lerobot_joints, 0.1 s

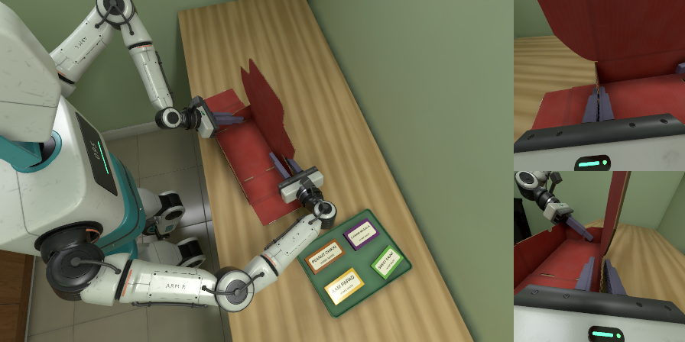R joints 62 34 -65 51 -37 75 -94, 583 -96 900, 0 97 -26, 100 0 0, 24. L joints 111 19 -135 124 -153 73 130, 538 104 887, 84 -1 -55, -1 -100 0, 2. Torso joints 313. Base. Camera 353 -449 1685, 17 39 -91, 89 -46 -3
{"right_j1.pos": 62.0, "right_j2.pos": 33.6, "right_j3.pos": -65.0, "right_j4.pos": 50.7, "right_j5.pos": -36.7, "right_j6.pos": 74.6, "right_j7.pos": -94.3, "right_grip.pos": 19, "left_j1.pos": 111.0, "left_j2.pos": 19.0, "left_j3.pos": -135.1, "left_j4.pos": 123.9, "left_j5.pos": -153.3, "left_j6.pos": 73.3, "left_j7.pos": 129.8, "left_grip.pos": 2, "t1.pos": 312.8, "forward.pos": 0.0, "left.pos": 0.0, "turn_left.pos": 0.0}

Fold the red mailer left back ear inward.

{"right_j1.pos": 62.0, "right_j2.pos": 33.3, "right_j3.pos": -64.9, "right_j4.pos": 50.2, "right_j5.pos": -36.5, "right_j6.pos": 75.0, "right_j7.pos": -94.6, "right_grip.pos": 19, "left_j1.pos": 110.9, "left_j2.pos": 19.0, "left_j3.pos": -135.1, "left_j4.pos": 123.9, "left_j5.pos": -153.4, "left_j6.pos": 73.4, "left_j7.pos": 130.0, "left_grip.pos": 0, "t1.pos": 312.8, "forward.pos": 0.0, "left.pos": 0.0, "turn_left.pos": 0.0}
